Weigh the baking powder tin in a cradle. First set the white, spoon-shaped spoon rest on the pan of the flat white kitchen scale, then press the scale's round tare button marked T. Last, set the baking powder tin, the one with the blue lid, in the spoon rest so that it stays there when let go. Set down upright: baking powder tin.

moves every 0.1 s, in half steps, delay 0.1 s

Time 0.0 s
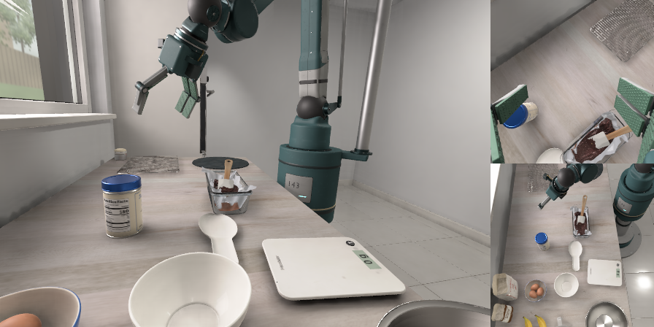C512 R439503431454586523545500589164e562345504

hold
R500506500
R500520500e500518500
R500534500e500536500
R500544500e500544500
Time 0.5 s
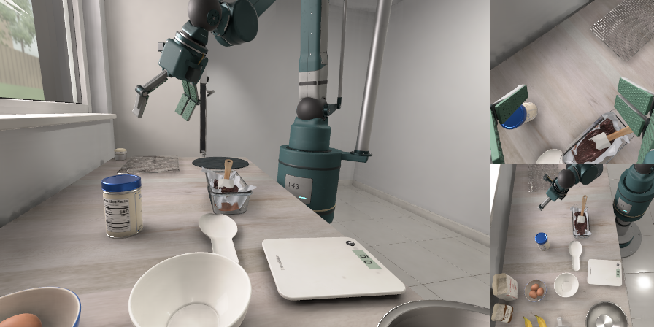C512 R439505431454586523545500589164e562347503

R500548500e496542495
R500544500e498540497
R500534500e502538503
R500520500e508532507
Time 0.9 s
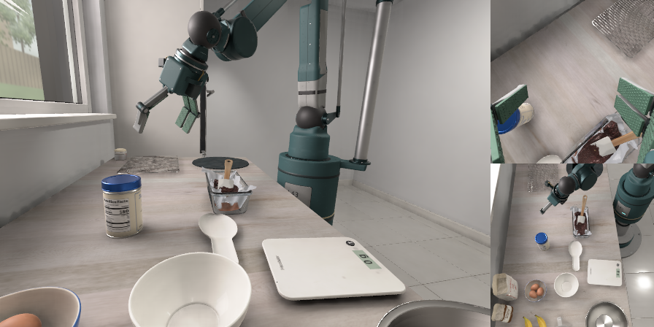C512 R439515431454586523545500589164e561356503

hold
hold
hold
hold
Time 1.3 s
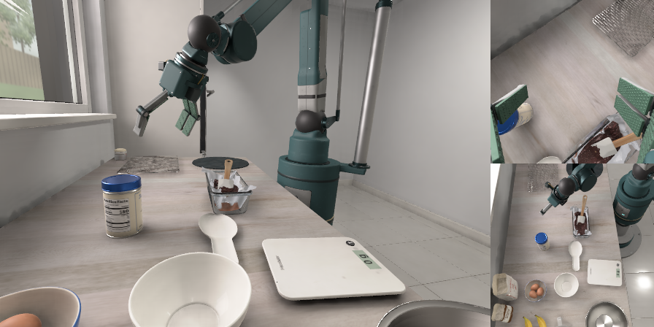C512 R439517431454586523545500589164e562360504

hold
R506502495488514501500
R513502488477530503495
R520502483468544504500
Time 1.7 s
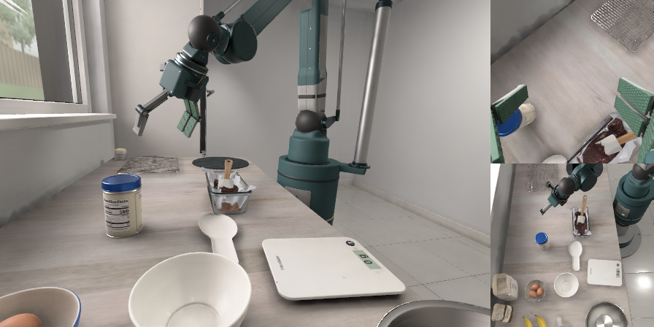C512 R440518430455586522549503587164e562360504

R524504479461554505491
R527504477457558503500
R526504475457560500488
R525504476458562497500
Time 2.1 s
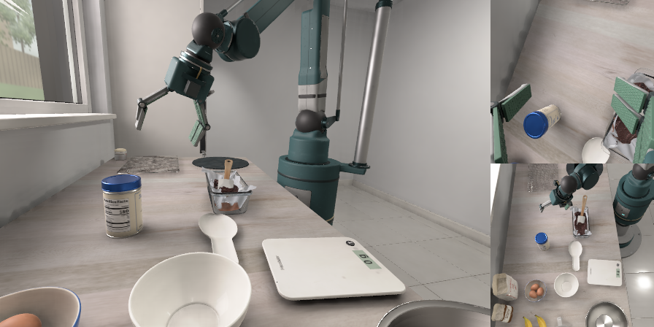C512 R445518426459590514578527557155e565360507

R526504478456562495496
R526504478458562494500
R526502475461562492497
R526504475462564489500
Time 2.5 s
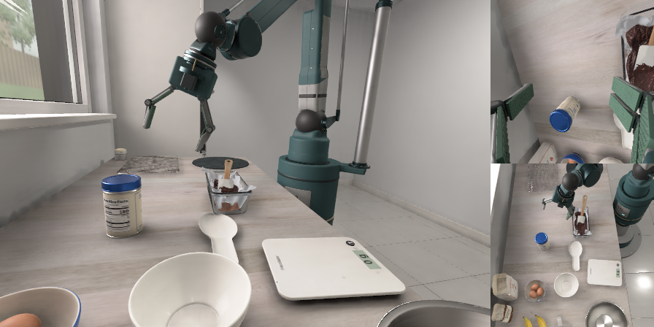C512 R452519420465594502594535495145e568359510

R526504478463564488496
R525502476465564487500
R526502475464564485497
R527504477465564484500
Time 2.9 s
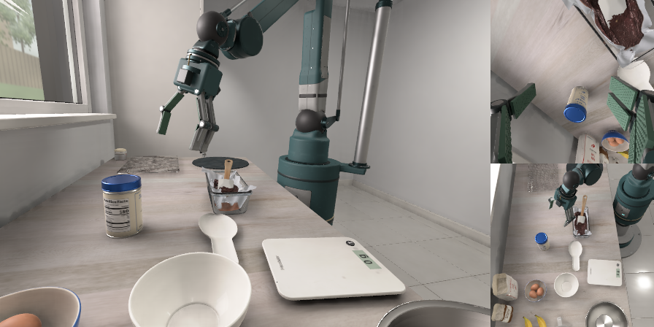C512 R457520414472596492579518442138e570359512

R526504478468564481496
R525504476469564479500
R526504478469564476497
R526504478471564475500
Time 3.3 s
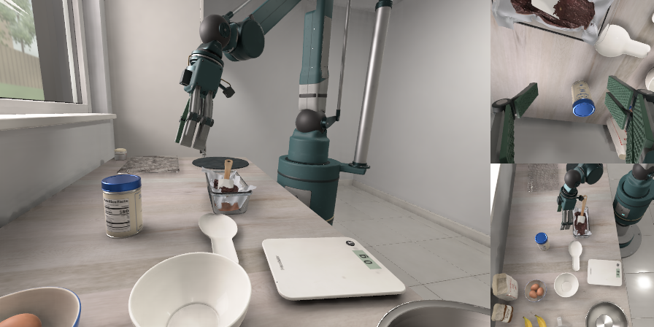C512 R464521409479596481540491409131e571359513

R526504475472564473496
R528506474474562472500
R527508477474562469497
R529510475475564467500
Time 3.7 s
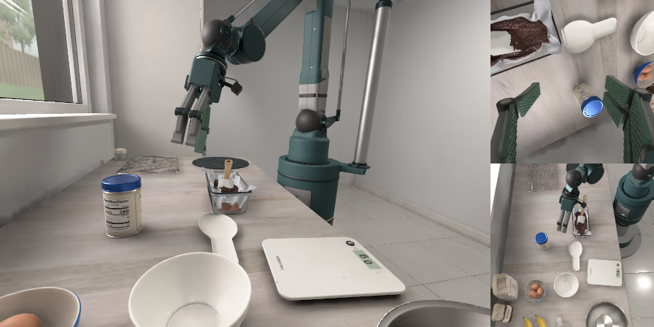C512 R470522403485594470487468406124e572359514

R531512474476562465496
R529516473478562464500
R529518473479562463497
R533524470481560462500
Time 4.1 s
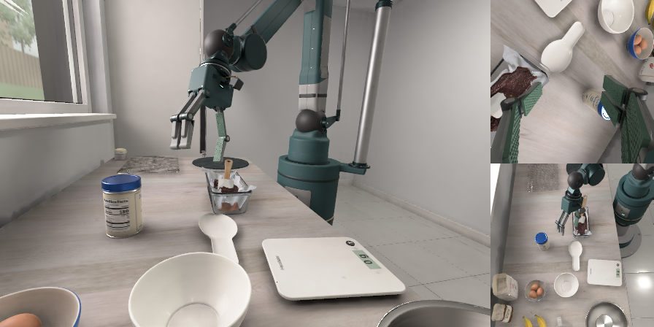C512 R475525398491592461441464428119e570359513

R535532471481558459497
R537548467483554458500
R537560467485548461500
R529560473491532474500
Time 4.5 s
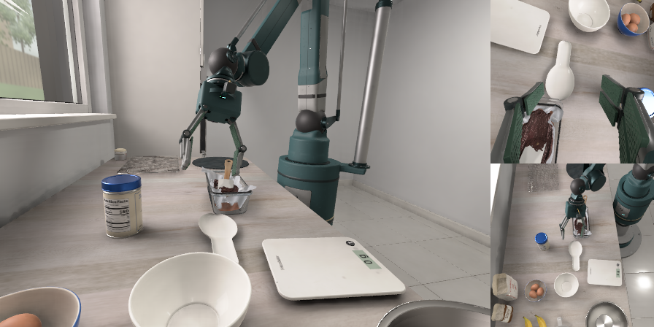C512 R484534390498586450405483474113e564360506

R521550484498512487500
R511528492501502494500
R503508498
hold
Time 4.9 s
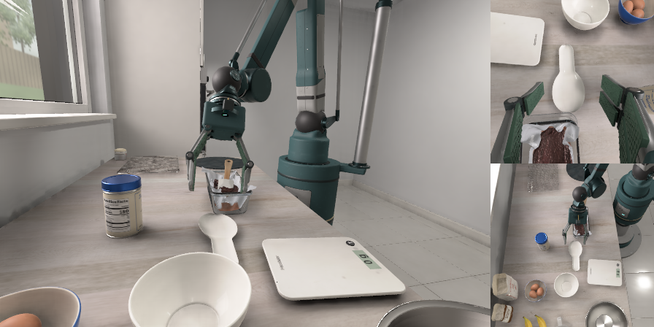C512 R488543387500585447402491485113e555362497

hold
R502518496
R503538490
R502556483
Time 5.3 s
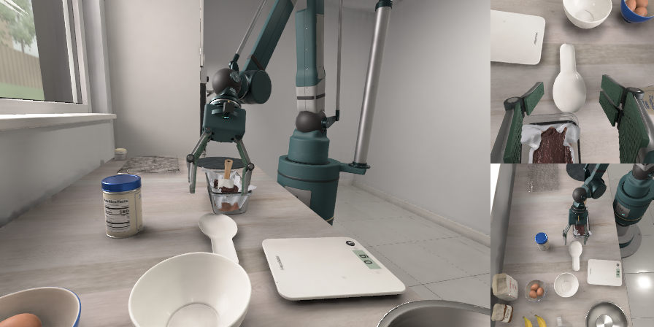C512 R488546386500585447402491484113e554363495

R504564485
R500562487
R501550494
R500538497
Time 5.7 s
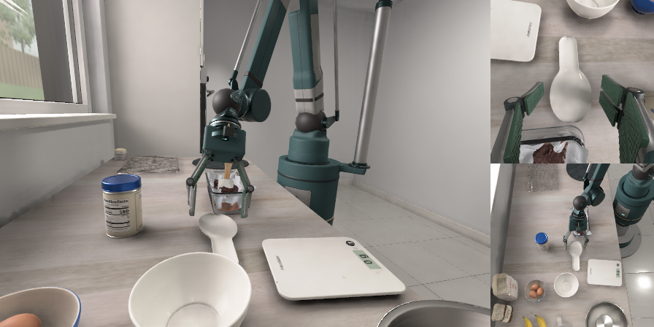C512 R489558383500584447402490484114e543368482

R502526499
R500514500
R500504500
hold
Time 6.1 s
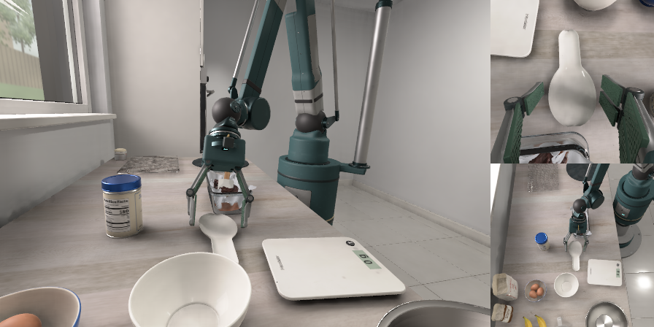C512 R489564383500585447402491484113e537372476

R500500500501500502460
R500500500500500500460
R500500500500500500460
R500500500500500500460
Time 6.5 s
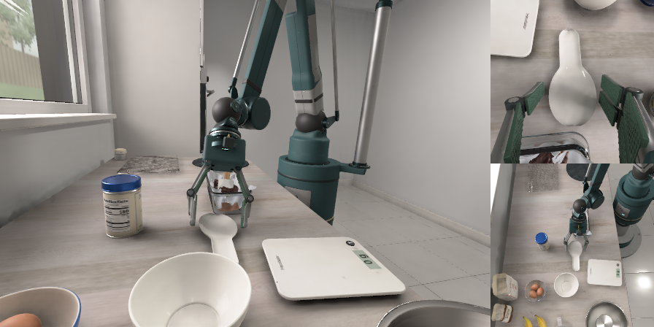C512 R489564383500585447402491484112e538372476

R500500500500500500475
hold
hold
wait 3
R502482489500498500500
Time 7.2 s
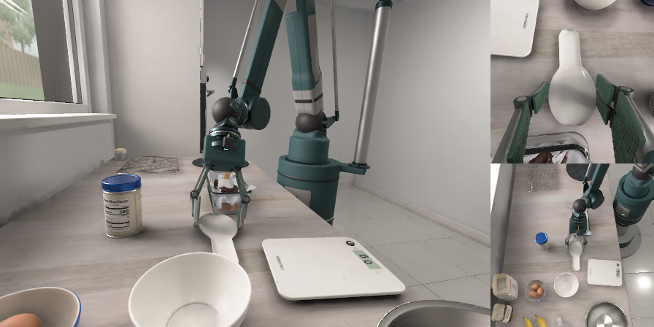C512 R489564383500585447402491484094e538372476

R503460478
R506436475500496500500
R512424476498494501500
R545436471496492501500
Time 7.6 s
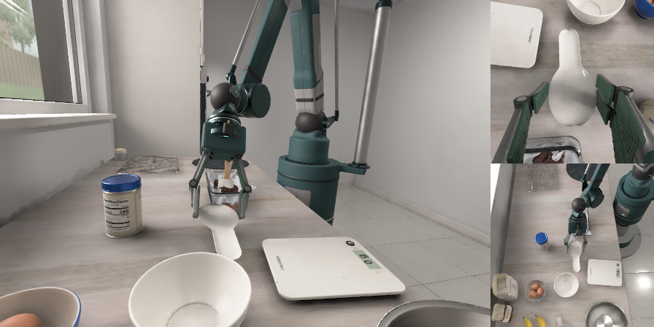C512 R490554379502587450402491481094e544368482

R578460461493490500500
R593482457493490500500
R597494456496490498500
R599500455498490497500
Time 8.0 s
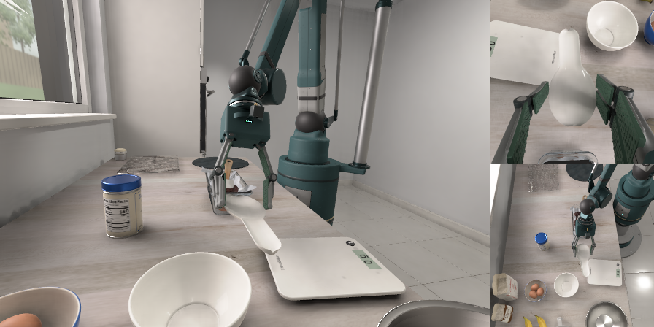C512 R507546370504586449404489475094e556364488

R600502457496490495500
R597510456496490495500
R591518458496490495500
R572526466498490497500
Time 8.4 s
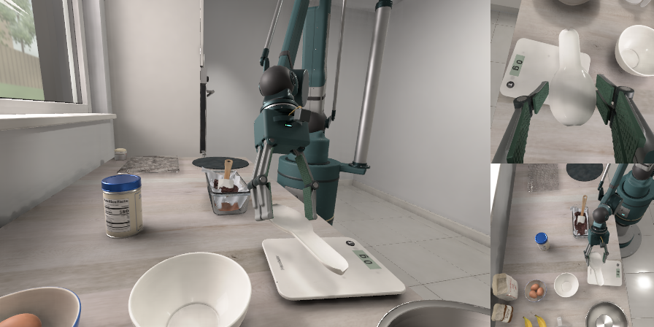C512 R528548360507586449405489469094e561364485

R549528478498492497500
R523518487
R508506497
hold
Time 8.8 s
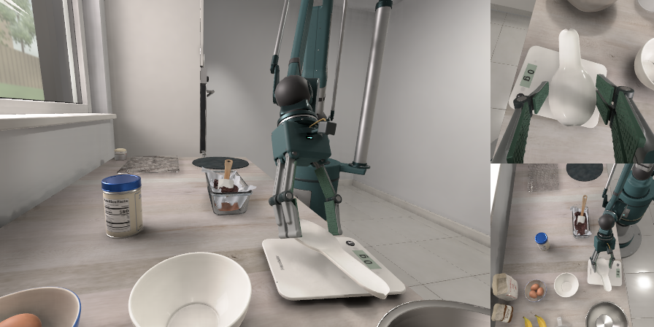C512 R537552356510585449407490466094e562366477

hold
R498516501
R498532501
R500534500
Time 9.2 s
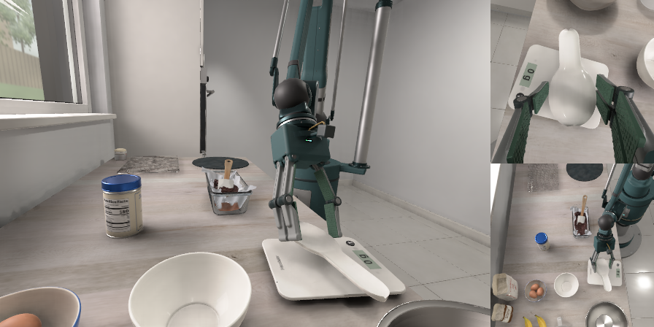C512 R537554356510585448407490465094e561367475

R501526502503500500519
R500516500
hold
hold
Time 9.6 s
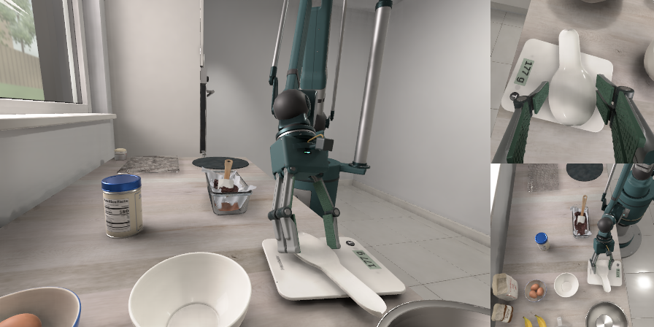C512 R537560356510585449407490466098e558370468

hold
hold
hold
hold
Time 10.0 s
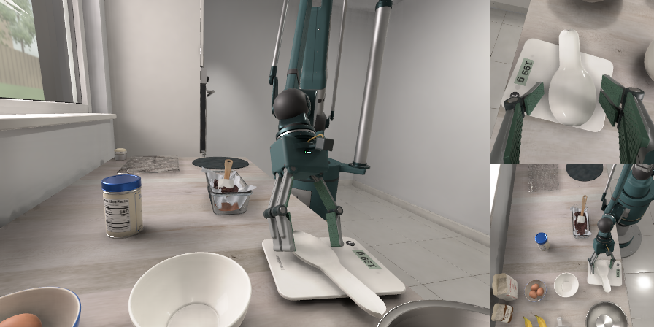C512 R537560356510585449407491466113e558370468

R500478500
R504456502499500498460
R520444510498504497460
R537444512496508495460
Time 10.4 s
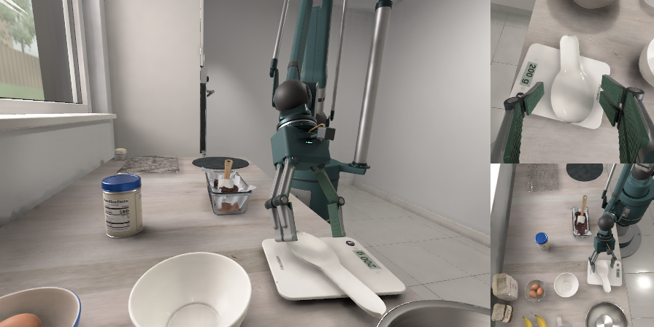C512 R538555356511585449407491465113e560367474

R552460519494510495500
R559482521492510493500
R563494520493510490460
R563498523496510491460
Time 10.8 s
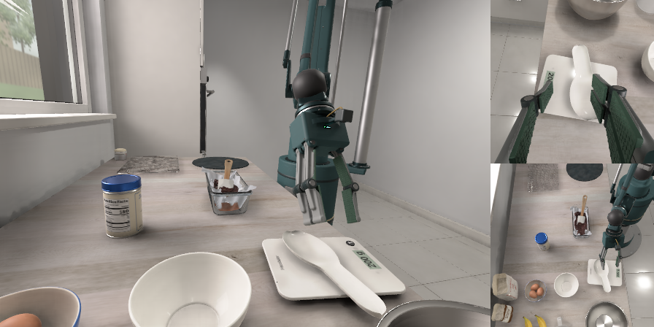C512 R550546360509583446404494474073e568363487

R561504521496508491460
R559508521496506491460
R542516516497506492460
R526526511499502496466
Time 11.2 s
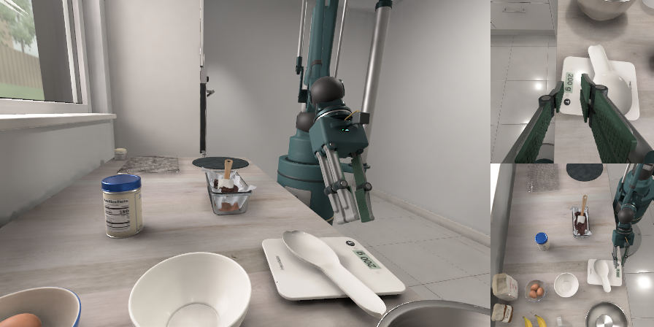C512 R562547365509581442402498481023e572362490

R512534503500500497500
R504536502
R501534502
R500528500
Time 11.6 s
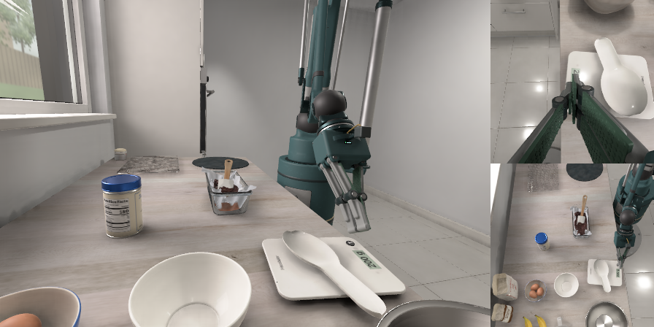C512 R565555366510580441402499483000e571364480

R499524498
R500522500
R500514500
hold
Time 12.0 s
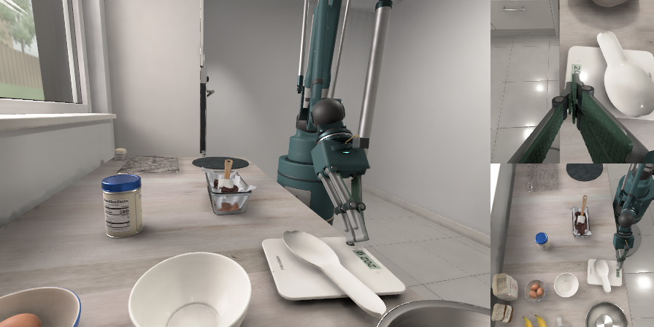C512 R565559365510580441402500482000e569367472

hold
R498480501
R496456501502502499511
R480434507500506500500
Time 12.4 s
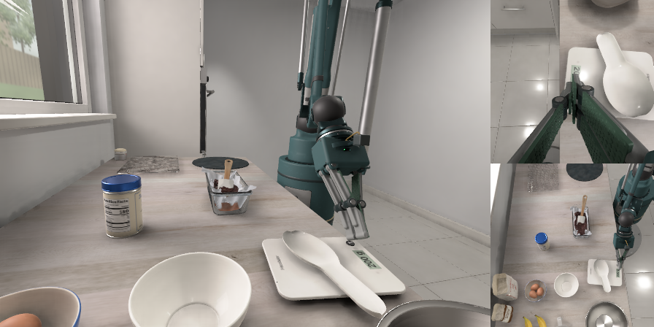C512 R565558365510581442402500482000e570366475

R462426509500512500525
R440430518498518501500
R422448519498522501538
R409464526497522502500
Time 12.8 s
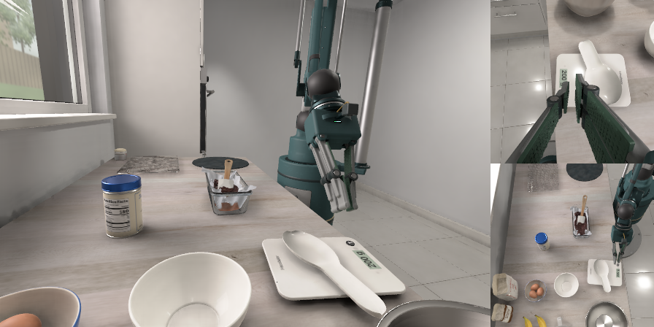C512 R557543368506582444400501490012e573360498

R404478525497522502517
R401486528498522504500
R398492527498522504512
R399494529499522506500
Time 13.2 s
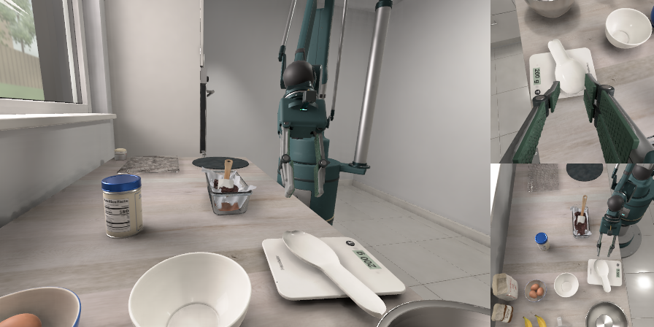C512 R533537374497582443400501507054e574359508

R401496528499524506512
R399494529499524506500
R398494527499522506512
R398494527499522506500
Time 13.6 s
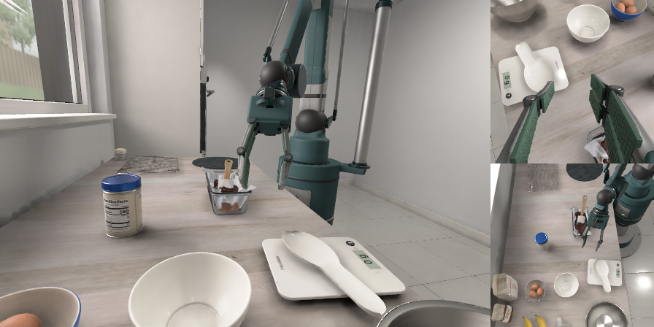C512 R511535380488581442402501522078e572359509

R399496529499522506513
R401496528498522507500
R399494526498524507512
R399494529499522506500
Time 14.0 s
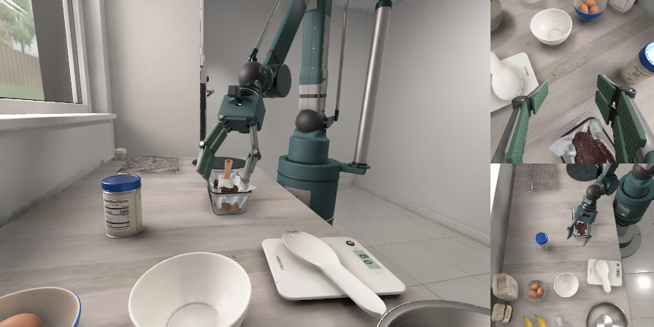C512 R492534386480580443406501534098e568359507

R399496529498522504508
R399498529496520505500
R401500528498516504503
R401504528499512506500
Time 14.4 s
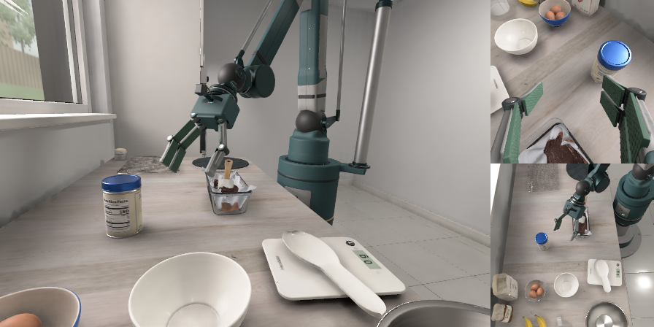C512 R467534393471577444412502548120e562360505

R402508527501510504500
R419508522
R440506518
R467504510
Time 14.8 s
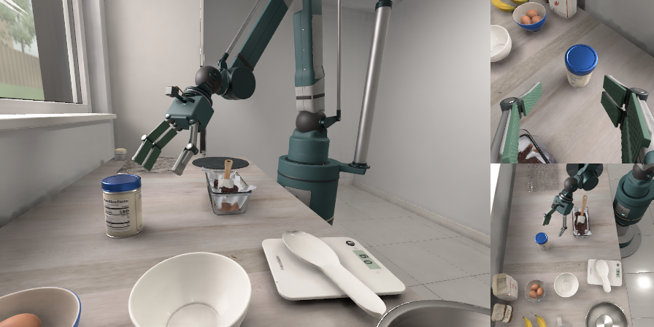C512 R448535398468577444414502551120e553362501

hold
hold
hold
R489520486
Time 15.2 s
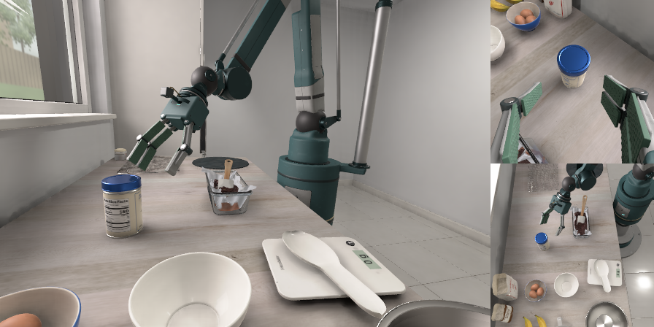C512 R445535399467577445415500552120e550363500

R480540470
R469560456
R468568451
R467570450
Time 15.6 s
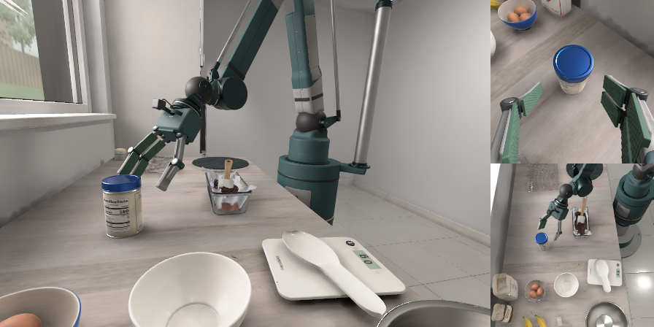C512 R440546392466576445415500552120e540367491

R473560458
R479546466
R486532475
R494516489
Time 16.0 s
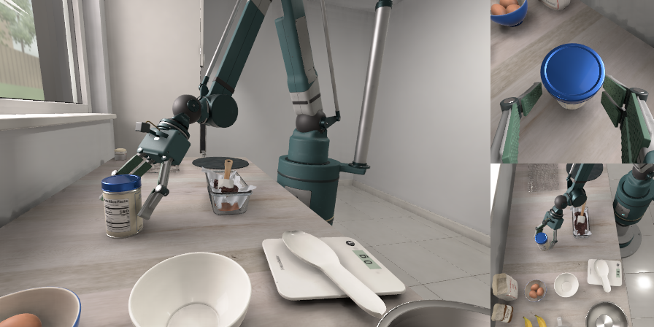C512 R435558382466576445415500552120e525376477

hold
R501498502500500500500
R498500501500500500460
R498500501500500500460
R500500500500500500460
